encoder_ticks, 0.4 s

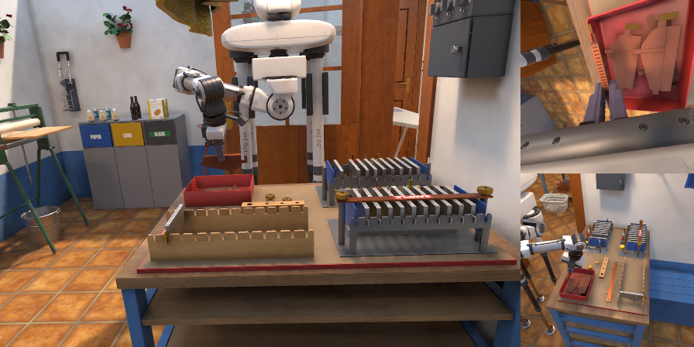R joints 91 107 -86 121 117 -102 -60, 524 -193 139, -34 0 -94, 94 2 -34, 8. Torso joints 682. Base. Camera 1578 -3 391, -96 -6 -29, -5 100 -5
3079,3264,1075,3422,3377,882,1362,8,682,0,0,2048

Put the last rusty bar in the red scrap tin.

3070,3233,1018,3436,3320,918,1376,0,681,0,0,2048
